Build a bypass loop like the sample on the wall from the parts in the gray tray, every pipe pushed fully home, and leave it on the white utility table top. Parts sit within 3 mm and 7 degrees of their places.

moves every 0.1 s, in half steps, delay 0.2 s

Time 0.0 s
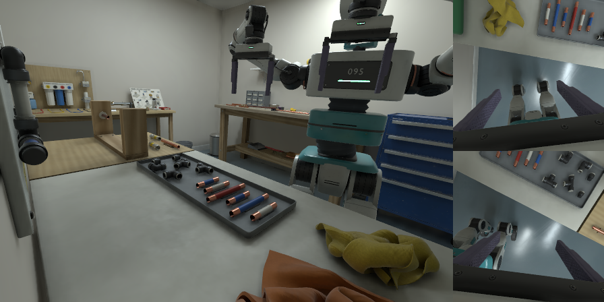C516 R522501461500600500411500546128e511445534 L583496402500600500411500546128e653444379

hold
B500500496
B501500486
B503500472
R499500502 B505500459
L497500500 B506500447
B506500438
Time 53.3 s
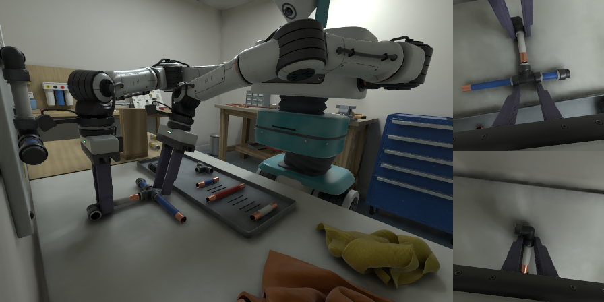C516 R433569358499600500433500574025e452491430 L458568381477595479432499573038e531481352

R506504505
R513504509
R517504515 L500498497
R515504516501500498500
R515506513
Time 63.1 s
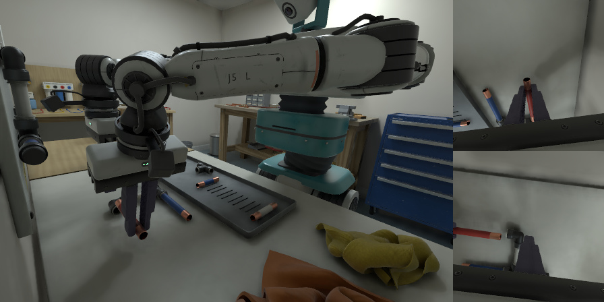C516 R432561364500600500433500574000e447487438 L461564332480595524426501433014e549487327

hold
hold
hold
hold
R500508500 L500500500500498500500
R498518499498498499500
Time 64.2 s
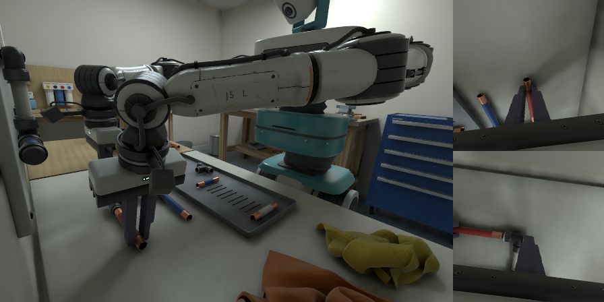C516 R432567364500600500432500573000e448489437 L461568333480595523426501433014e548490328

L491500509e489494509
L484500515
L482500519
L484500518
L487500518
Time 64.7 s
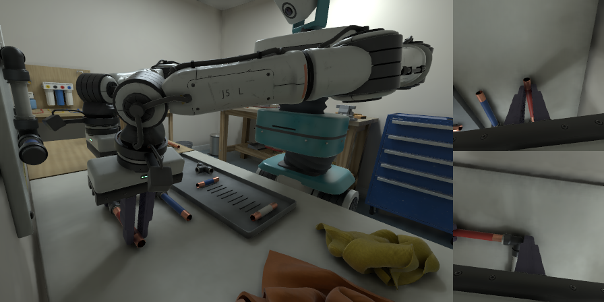C516 R432570364499600500432500573000e448491437 L459568335480595523427501432014e545490330

L488500516
hold
hold
hold
L493500510
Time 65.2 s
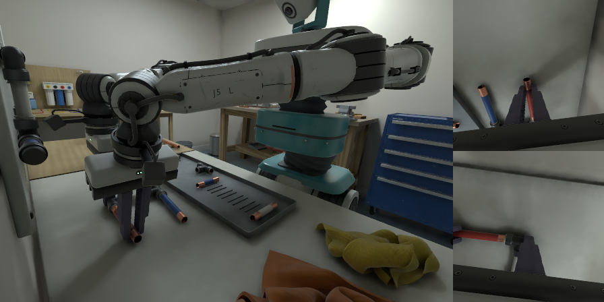C516 R431570365499600501432499574000e448491437 L457568337480595522427501432014e544490332

L491500513
L486502519
L482502522
L483500520
L487500518
L489500515
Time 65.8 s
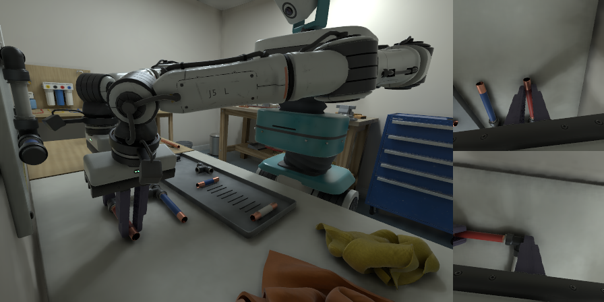C516 R431569365499600501433499574000e448491437 L455568339480595522427501432014e541490335

hold
hold
R506502495 L496500509
R505502496 L498500506
R504502498 L499500504
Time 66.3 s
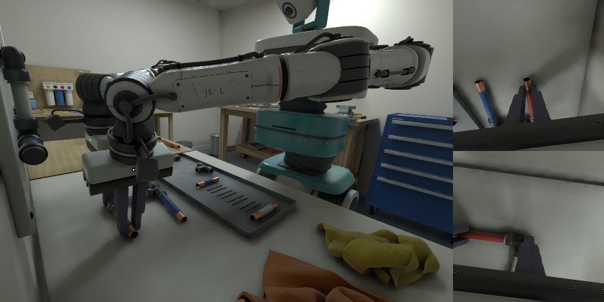C516 R431570365499600501433499574000e448491437 L454568340480595522427501432014e541490336

R503502500 L502500501502500501515
hold
hold
R500500500
hold
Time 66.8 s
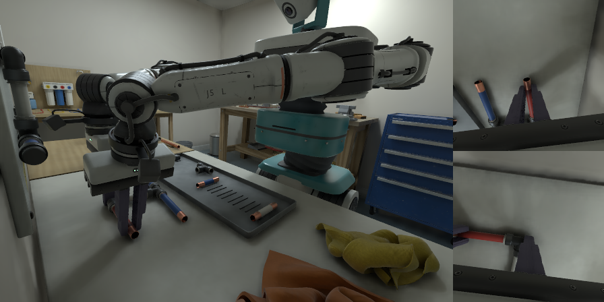C516 R431570365500600500432500574000e448491437 L455568340480595523427501432022e542490335

hold
R500500500
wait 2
R499486502 L500486500
R498470506500500500540 L502470501500502500500
R502456521 L508458513498510499500
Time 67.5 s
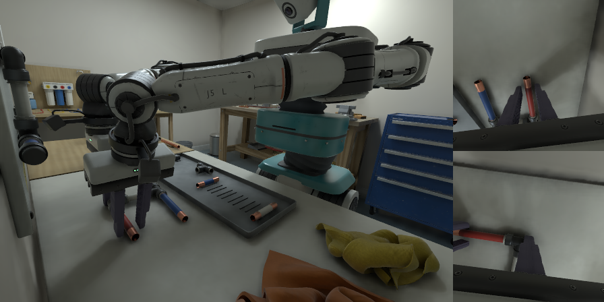C516 R431569365500600500432500573000e448490437 L455568340480595523427501432029e542490334

R507452545 L516454529497520498500
R515464575 L529466548494534495500e504468491
R525482599 L540484568492548494500e500472497
R530494613500498497500 L547496578490558493500
R532496619 L550498581489560495500
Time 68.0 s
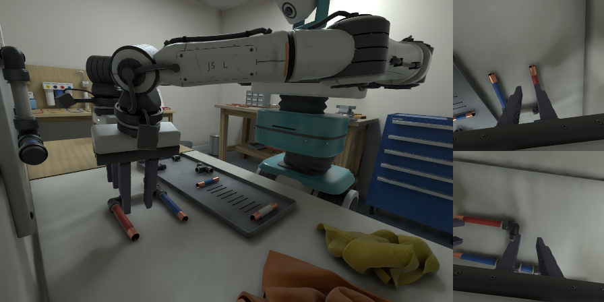C516 R433559375499600500432500573040e443486449 L458558346485596523417500444029e543484332

R534498621 L549500580488560496500
R534498621 L547500581488560499500
R533498622 L546500580488560499500e489480515
R533498622 L545498577488560499500
R534500621503498500500 L544500579489560502500
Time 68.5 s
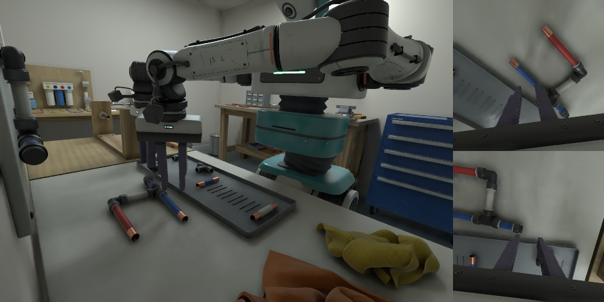C516 R442558407499600498432501573040e442484483 L472557368499599516400500498029e542480333

R532498619 L543500580490558503500
R532498617 L543498578490556503500
R529500610 L537498571491554506500
R523500584 L527500554494542505500e488486521
R514498552 L519500536498526503500
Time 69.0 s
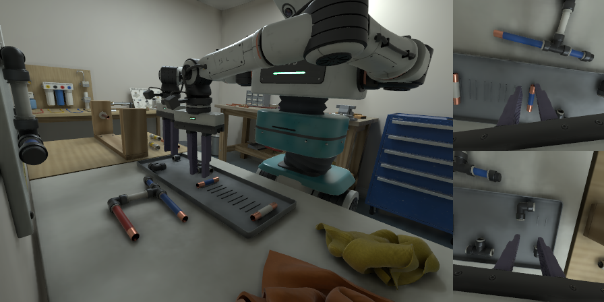C516 R452557443499600499431500572040e461481521 L485557392502600502418500557029e537475340

R506500526 L508500516500512500500
hold
hold
L500500500500500500500
R500502500 L500502500
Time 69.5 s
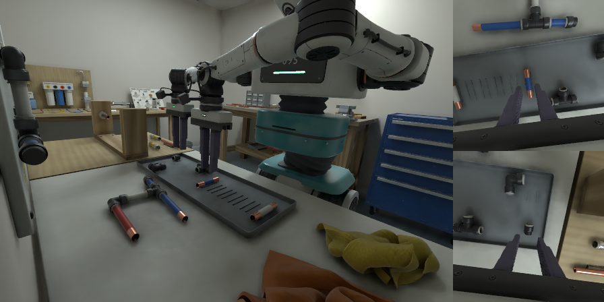C516 R455557453500600499431500572040e467480528 L489557399500600500430500571029e536473342

R500512500500498500500 L500512500
R500524500501496498500 L500524500
R501536498501496498500 L500536500
R501544498500496500500 L500544497
R501538498 L500538500
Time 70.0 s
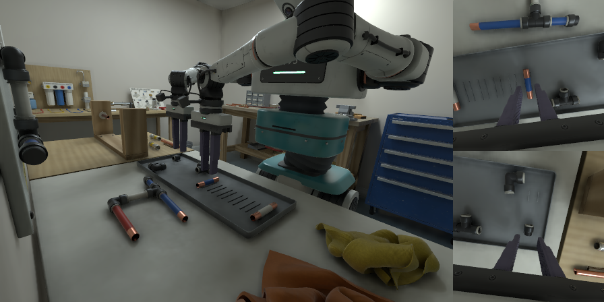C516 R455560454500600500430500571040e466480527 L489560399500600500430500571029e536475343

R500524500 L500526500
L500512500
R500502500
L500500500
R500500500500500500460 L500500500500500500471
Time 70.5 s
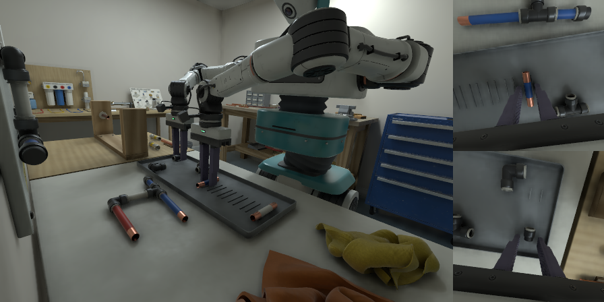C516 R455568453500600500428500570040e464481525 L489568399500600500430500571029e535480343

hold
hold
hold
hold
hold
hold
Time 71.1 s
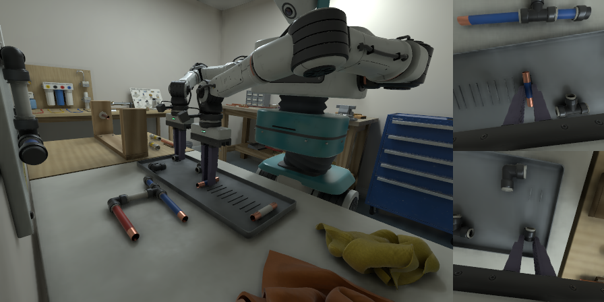C516 R455568453500600500428500570020e464481525 L489568399500600500430500571015e535480343

hold
R500484500 L500484500
R502468497 L501466498502500501500
R515454486498500496500 L504452491504500505500e516466477
R529448469491500491500 L507448480507500507500
R551460443486500485500 L512458467515500513500
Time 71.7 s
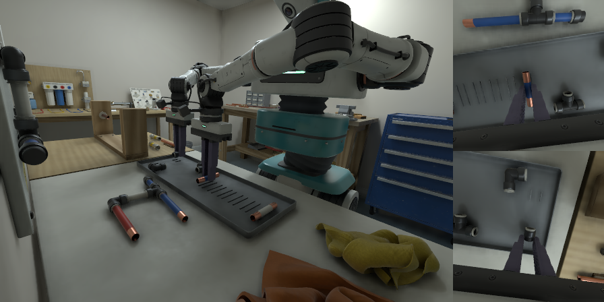C516 R456561452501600499428501570020e465480526 L489562398498600501430498571014e537475341

R570476420481502479500 L516474455522500518500
R581486405478502476500 L517486446524500522500
R585488403476500475500 L520488445524500522500
R586488404476500475500e461504452 L520488445524502522500
R586488402476502475500e462504450 L518488444522502524500
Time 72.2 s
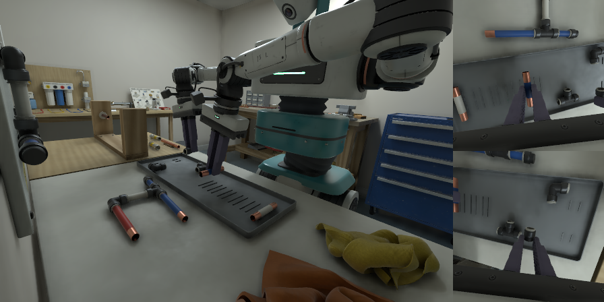C516 R473555433517597484431524569020e460482520 L493554387482597518432475569014e552475323

R584488401475502477500e464508444 L519488442522500524500
R585488403475502477500e467516437 L520488445524500522500
R581488405475502477500e470518436 L517488453522502521500
R574492408478502479500 L510490465520500520500
R561498419485502484500 L497496493513500512500
